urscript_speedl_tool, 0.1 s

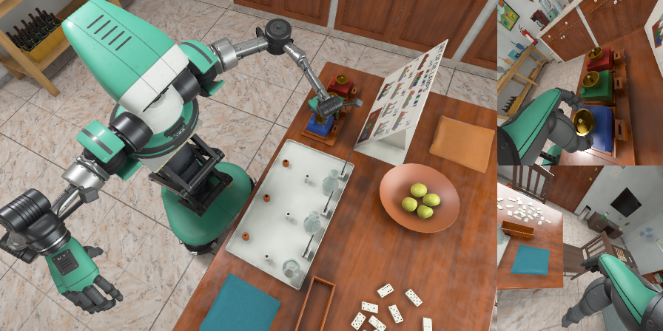R -378 657 97, -1 100 0, 53 0 -85, 96, tips 15 -12 123, 21 106 124, 4 106 125, -13 107 122, -28 104 102. L 193 1000 742, 0 100 1, 9 1 -100, 59, tips 15 -9 124, 23 -84 126, 7 -84 125, -10 -40 66, -22 -39 60. Base. Camera 1092, -9 88 47, 99 10 0

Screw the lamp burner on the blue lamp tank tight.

speedl(in_tool([0.000, 0.000, 0.000, 0.00, 0.00, 0.00]), a=5) # right
rq_move(0) # right
set_thumb([0.000, 0.000, 0.000]) # right
set_index([0.000, 0.000, 0.000]) # right
set_middle([0.000, 0.000, 0.000]) # right
set_ring([0.000, 0.000, 0.000]) # right
set_little([0.000, 0.000, 0.000]) # right
speedl(in_tool([0.000, 0.000, 0.000, 0.00, 0.00, 0.00]), a=5) # left
rq_move(114) # left
set_thumb([0.000, -0.057, 0.000]) # left
set_index([0.000, 0.041, 0.000]) # left
set_middle([0.000, 0.052, 0.000]) # left
set_ring([0.000, 0.000, 0.000]) # left
set_little([0.000, 0.000, 0.000]) # left
set_base([0.000, 0.000, 0.00])
